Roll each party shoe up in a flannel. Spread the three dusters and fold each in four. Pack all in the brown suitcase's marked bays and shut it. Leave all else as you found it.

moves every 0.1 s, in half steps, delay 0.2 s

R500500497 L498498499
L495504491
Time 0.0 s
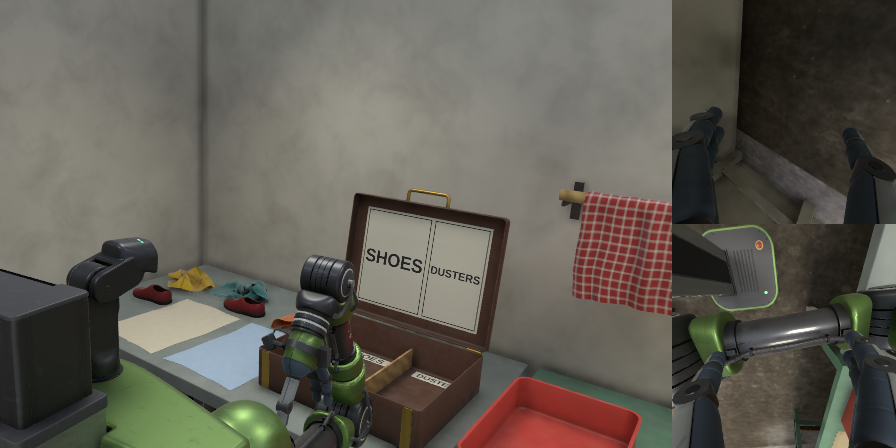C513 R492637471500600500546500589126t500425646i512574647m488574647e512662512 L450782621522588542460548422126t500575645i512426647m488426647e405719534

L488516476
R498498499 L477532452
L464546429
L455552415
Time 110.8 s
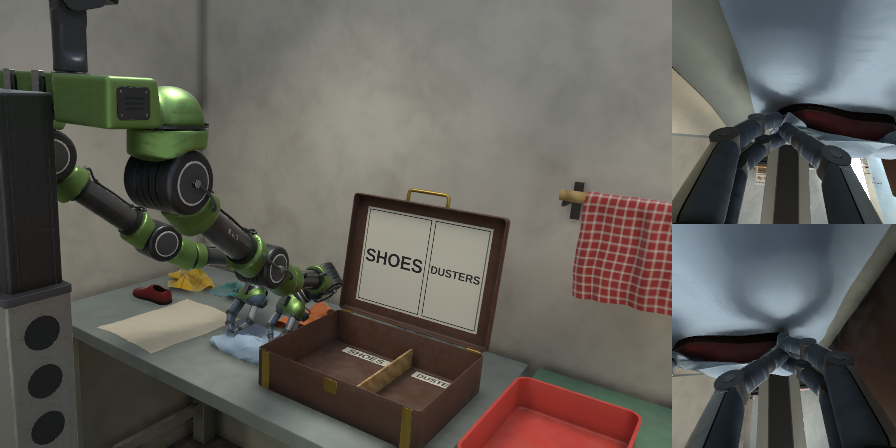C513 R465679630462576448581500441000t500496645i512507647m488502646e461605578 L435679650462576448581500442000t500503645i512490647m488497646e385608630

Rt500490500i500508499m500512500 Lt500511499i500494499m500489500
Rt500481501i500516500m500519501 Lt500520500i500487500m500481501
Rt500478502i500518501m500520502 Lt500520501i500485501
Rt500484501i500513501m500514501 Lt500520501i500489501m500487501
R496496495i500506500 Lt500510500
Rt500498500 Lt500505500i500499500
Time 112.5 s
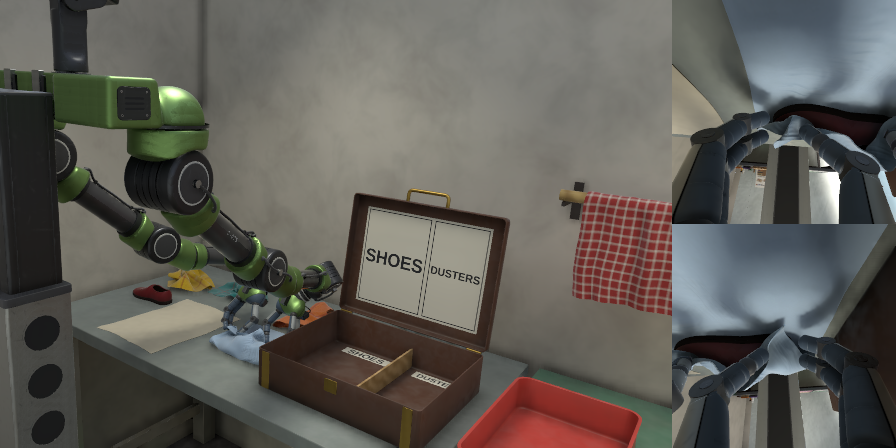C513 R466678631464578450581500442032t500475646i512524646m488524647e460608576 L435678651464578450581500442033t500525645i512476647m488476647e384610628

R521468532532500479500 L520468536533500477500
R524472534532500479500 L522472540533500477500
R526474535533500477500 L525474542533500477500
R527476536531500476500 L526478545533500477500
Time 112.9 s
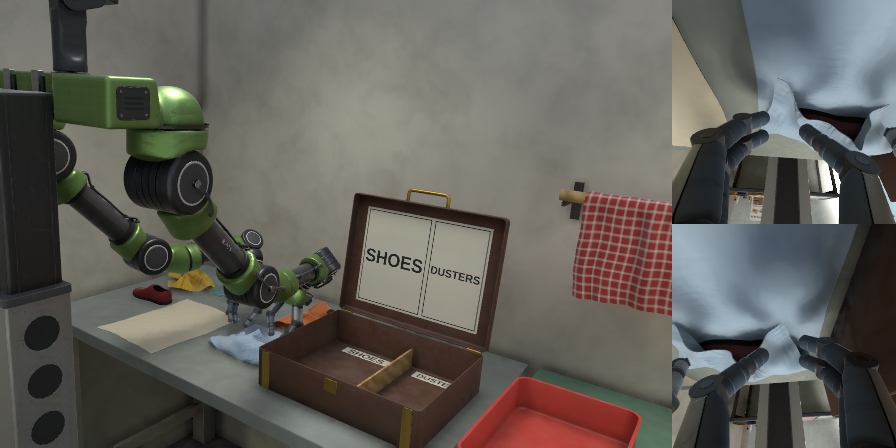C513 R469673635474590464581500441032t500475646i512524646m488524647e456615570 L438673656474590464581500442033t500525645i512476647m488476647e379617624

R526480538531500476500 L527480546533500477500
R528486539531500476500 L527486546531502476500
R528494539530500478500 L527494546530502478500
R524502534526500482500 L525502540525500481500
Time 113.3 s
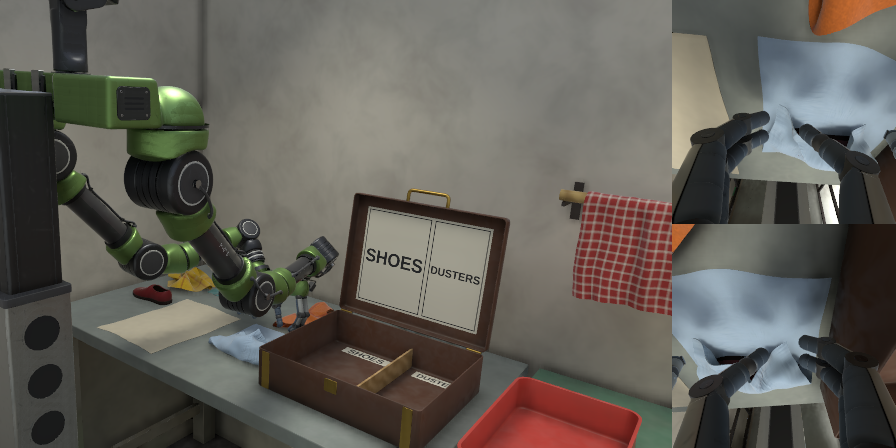C513 R474669643487597482581500441032t500475646i512524646m488524647e454619566 L444669665487598482581500442033t500525645i512476647m488476647e377619621

R520506526521500486500 L520508530518500486500
R512506514 L511506516511500493500
L504502505505500496500
R500500500
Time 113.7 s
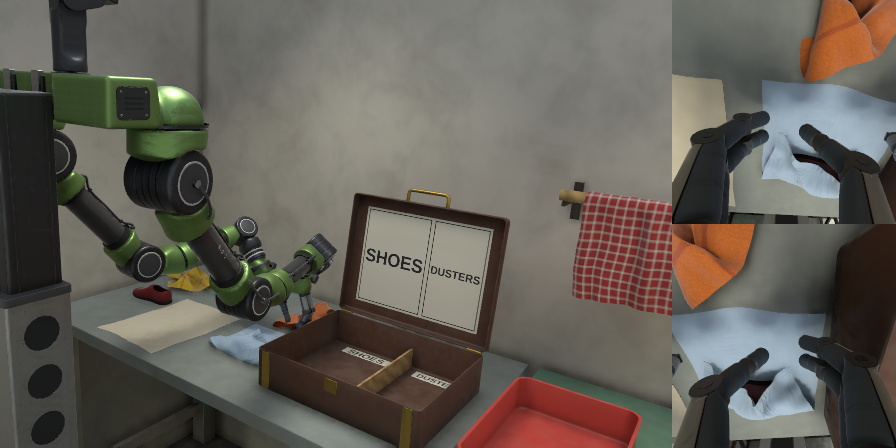C513 R479669649498600497581500441032t500475646i512524646m488524647e453621564 L448669672499600497581500441033t500525645i512476647m488476647e376620621

hold
hold
hold
hold
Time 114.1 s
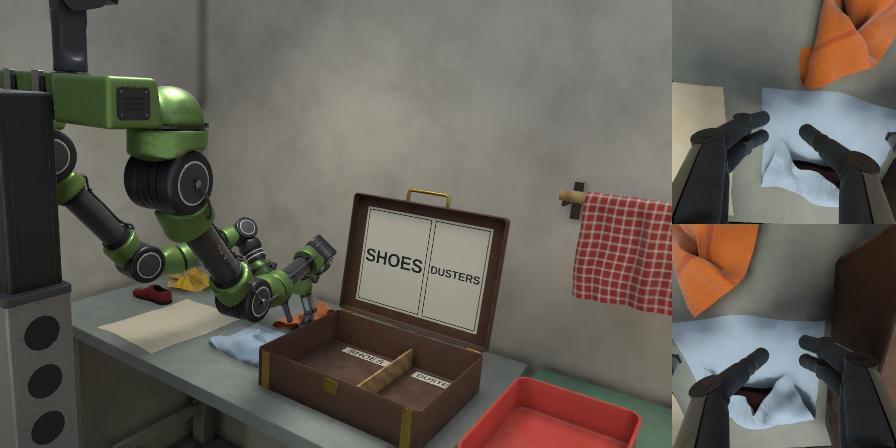C513 R480670650500600500581500441032t500475646i512524646m488524647e453621564 L449670673500600500581500441033t500525645i512476647m488476647e376620621

R499500502
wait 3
R500504497 L500506500m500501500
R501510498t500504499i500498499m500497499 L500512503t500497499i500503499m500503499
R503520500t500501500i500499500m500499500 L501520508t500499500i500501500m500501500
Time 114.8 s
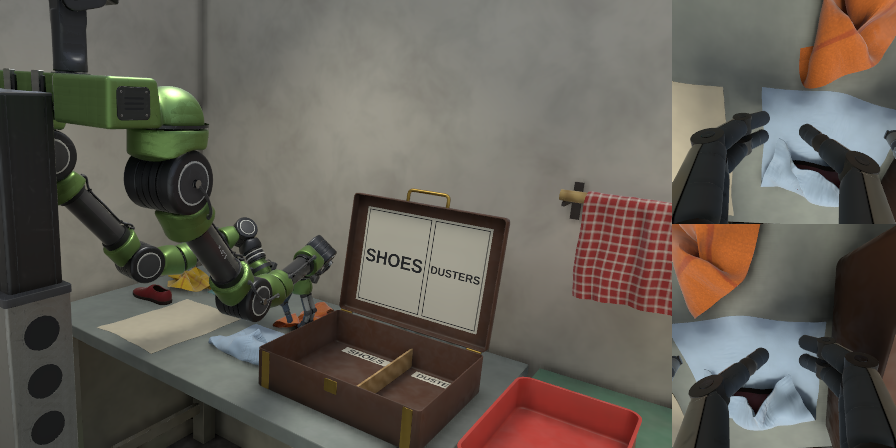C513 R480670651500600500581500441032t500475646i512524646m488524647e453621564 L449670673500600500581500441033t500525645i512476647m488476647e376620620

R504526501t500503499i500498500m500498500 L501526511t500497499i500503499m500503499
R504530501t500499501i500500501m500501501 L503530512t500494499i500505499m500505499
R504530501501500498500t500499500 L503532512t500500501i500499500m500499500
R504530501m500501500 L503532512i500498501
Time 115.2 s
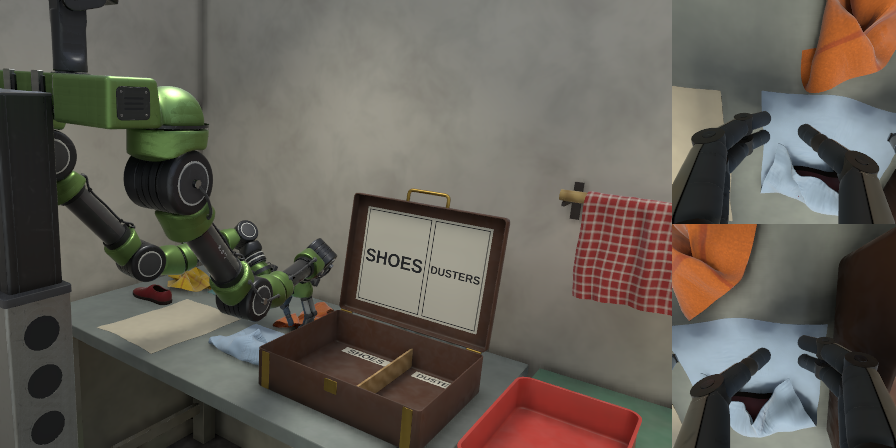C513 R480673651500600500581500441029t500477645i512523646m488522646e453620565 L449673675500600500581500441029t500524645i512478646m488478646e376620621

R504530501 L503532512m500497501
R504530501 L502530514
R504530501 L502530514
R504526501 L500526510
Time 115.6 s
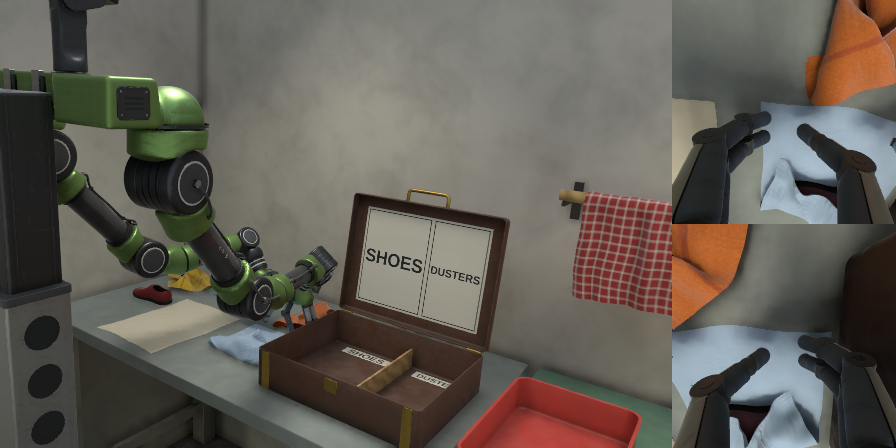C513 R482679651500600500581500441030t500476645i512524647m488523647e454620565 L450679677500600499581500441029t500523646i512477647m488478646e377618624

R503520500 L499520507
L500510503
hold
hold
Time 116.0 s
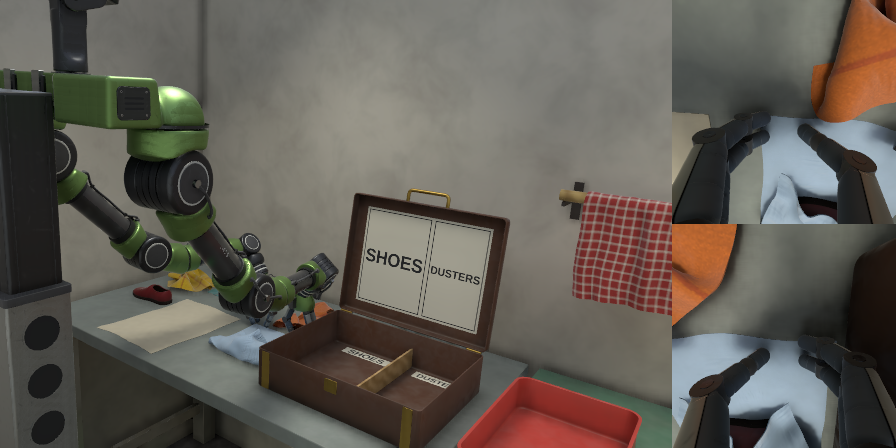C513 R482684652500600500581500441031t500476645i512524647m488523647e455619566 L450684679500600499581500441030t500524646i512477647m488477647e379615626

hold
hold
R498500499 L498500499
R498504499 L498504499
R498504499 L498506499
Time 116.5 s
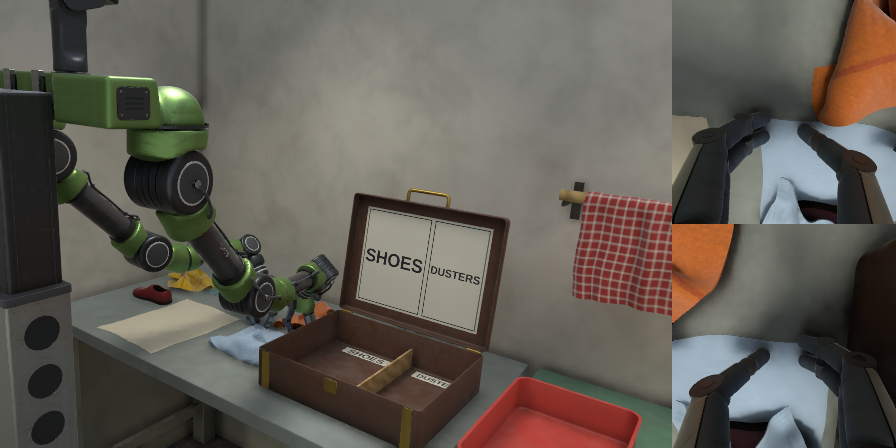C513 R483684652500600500581500441031t500476645i512524647m488523647e455619566 L451685680500600500581500441030t500524646i512477647m488477647e379615626

R498506499 L497506498
R500506497 L497508498
R500508497
L498506496
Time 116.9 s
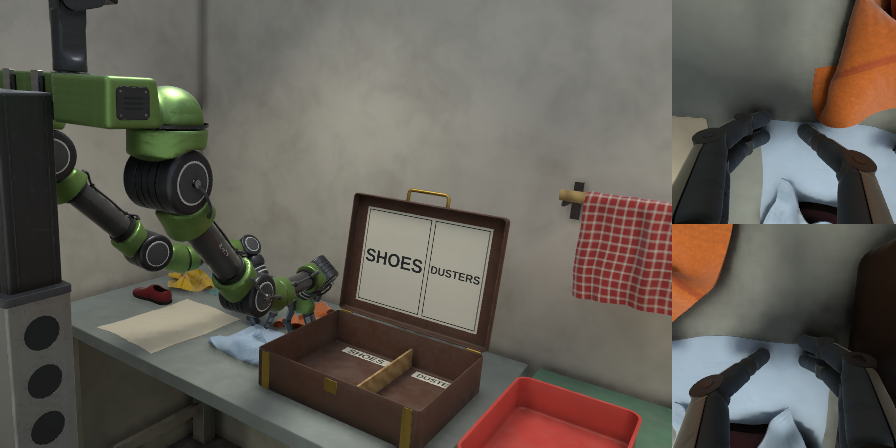C513 R482685652500600500581500441030t500476645i512524647m488523646e455619566 L451685680500600500581500441029t500524646i512477647m488478646e379614627

R498506499t500500501 Lm500499501
R498504499i500499500
Rt500503500i500496499m500498500 Lm500498501
Rt500506498i500494498m500495499 Lt500501500
Rt500505499i500495499
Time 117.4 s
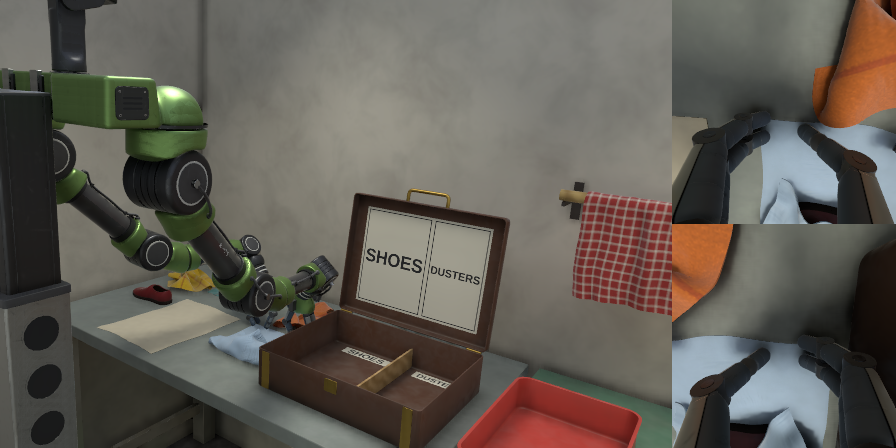C513 R482685652500600500581500442030t500476645i512523647m488523646e455618566 L451685680500600500581500441029t500524646i512477647m488478646e380614627

Rt500502500i500498500m500497500
R500502497m500500501
hold
Ri500499500m500499501 Lt500496500i500505500m500503501
R496504499t500505499i500495499m500496500 Lt500495500m500504501
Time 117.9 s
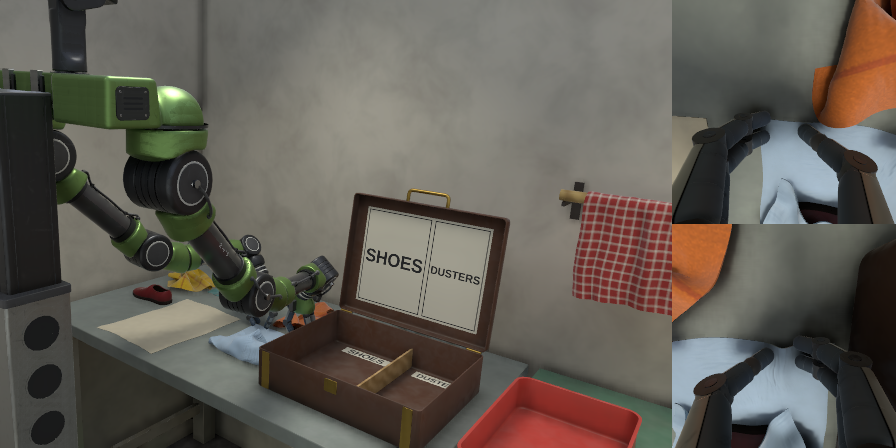C513 R483685652500600500581500441021t500480645i512519646m488519645e455618566 L451685680500600500581500441030t500524646i512477647m488477646e380614627

R494504501t500509497i500492498m500493498 L501504496t500495500i500505500
R492504504t500511496i500491497m500492498 L502506494t500495500i500506500m500504500
R492504504t500509497i500492498m500493498 L502506494t500495500i500505500m500505500
R492502504t500507498m500495499 L502504494t500495500i500505500
R490502503 L502504494t500495500i500506500m500504501
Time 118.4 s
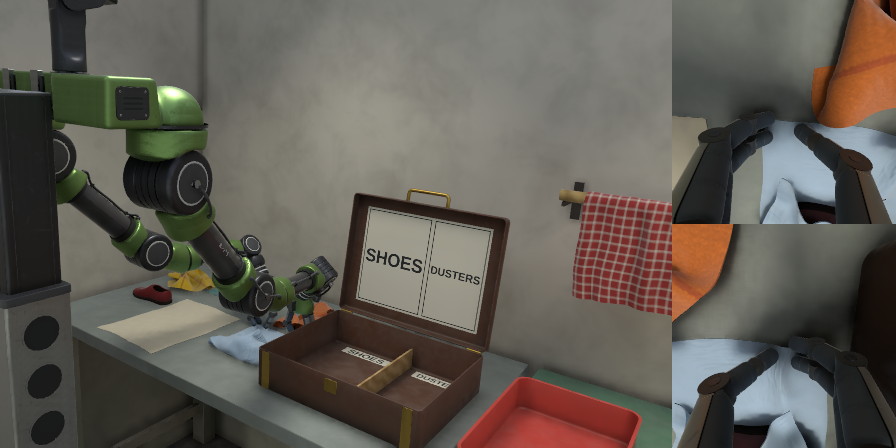C513 R482686652500600500581500441009t500487643i512512644m488513644e455618567 L451685680500600500581500441021t500519646i512482647m488481646e380614627

R492502504t500505499i500497500m500497500 Lt500494500i500506500m500504501
R492502504i500497500m500496500 L502506494t500494500i500506500m500505500
R492504504t500504499 L502506494t500493500i500506500m500506500
R492504504t500504499i500497500m500496500 L502506494t500493499i500506500m500506500
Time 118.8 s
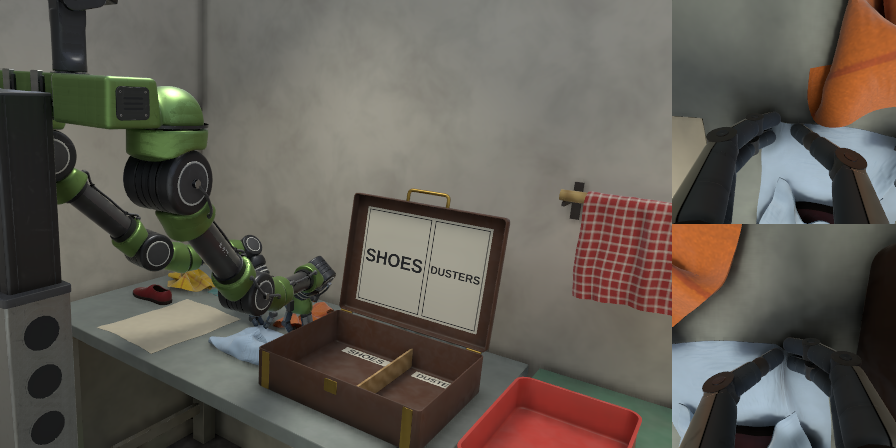C513 R481686653500600500581500441000t500492642i512508643m488509643e454618567 L452685679500600500581500441012t500515646i512489647m488485647e380614626

R490504503t500505499i500497499m500496500 L501504496t500493499i500506499m500505500
R490504503i500496499 L501504496t500493499i500507499m500505500
Rt500505498m500495499 Lt500498499m500505500
Rt500505498 L498506496i500502499m500506500
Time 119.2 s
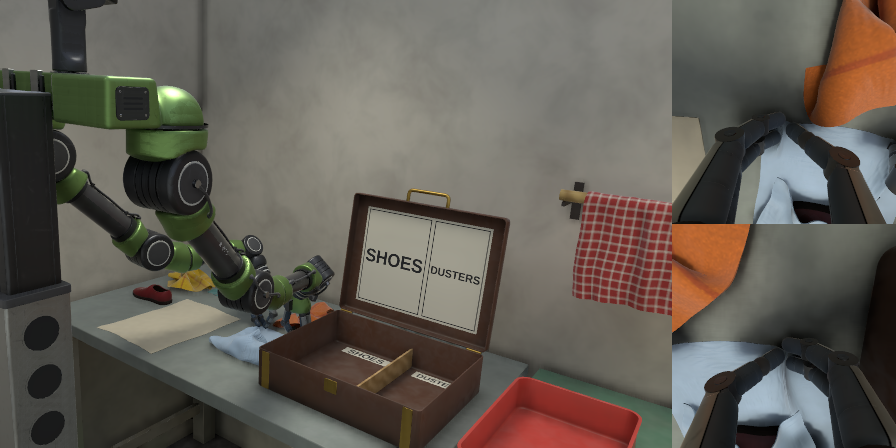C513 R479686654500600500581500441000t500492642i512507644m488508644e454618568 L453685679500600500581500441002t500510646i512493648m488490647e380614626

Ri500496499m500494499 L498506496m500506500
R498504499 Lm500506499
Rt500506498 Lt500494498i500505499m500502499
Ri500496498 L498504496t500490496i500509497m500505497
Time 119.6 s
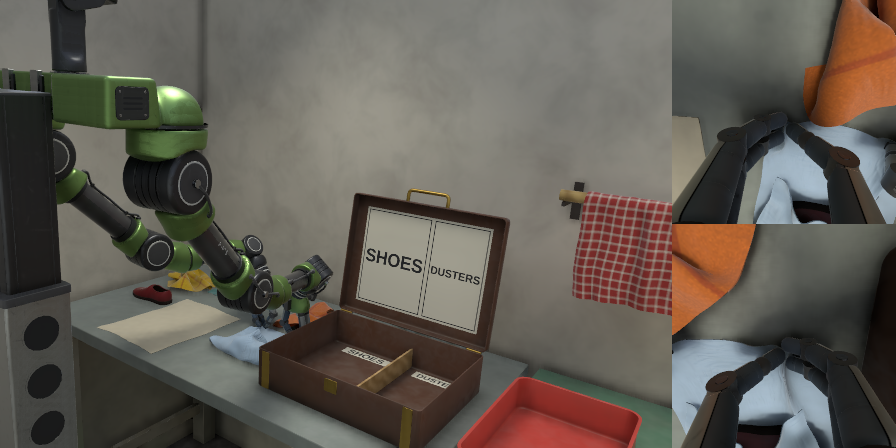C513 R479686655500600500581500441000t500493642i512506644m488508644e454618568 L453685678500600500581500441000t500511646i512494647m488495647e380614626

Ri500495498 Lt500485493i500512495m500508495
Lt500485493i500512494m500509495
Rm500494498 Lm500508496
hold
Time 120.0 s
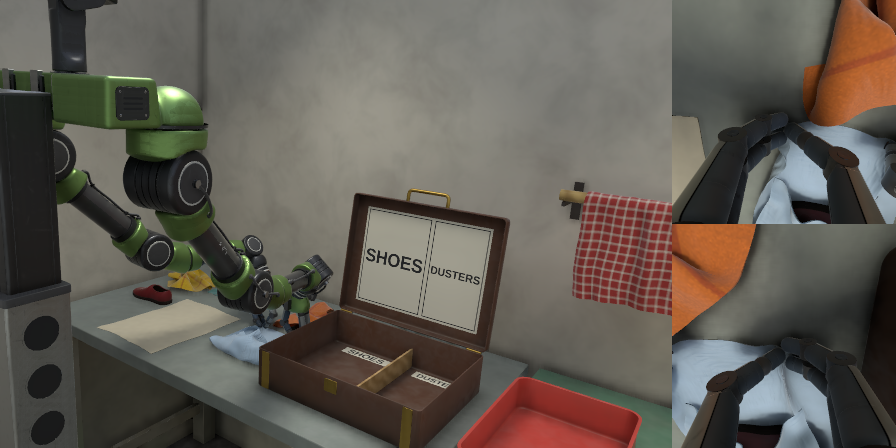C513 R479686655500600500581500441000t500493643i512506644m488508644e454618568 L453685678500600500581500441000t500509645i512496647m488497646e380614626

Lt500491496
hold
L498500499
R497498498 L498496499
R498492496 L497490498
R496482495 L496480495503498500500
R495472494t500506498m500494498 L495472494
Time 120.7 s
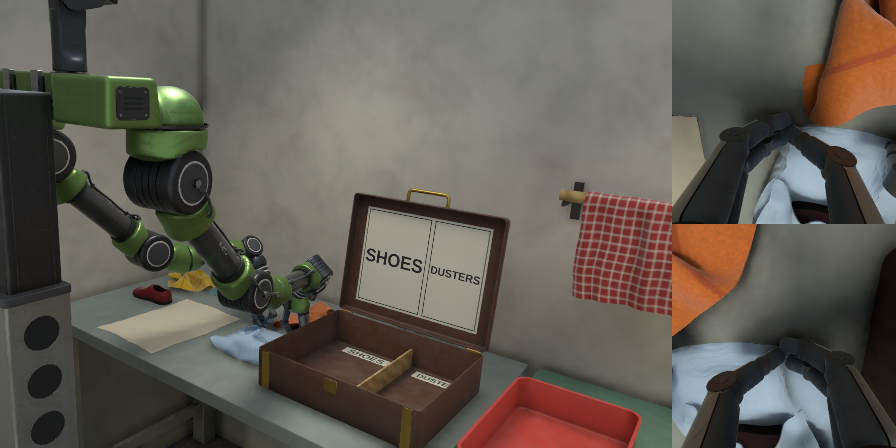C513 R479686655500600500581500441000t500493643i512504644m488508644e453618568 L453685678500600500581500441000t500505644i512499646m488498645e380614626

R493466489504498498500 L493466489504500498500
R491466488507500498500i500497499 L491466488505500496500
R491468485509500495500t500506497m500493498 L491468485509500495500
R491468485511500493500i500496499 L489470484511500493500
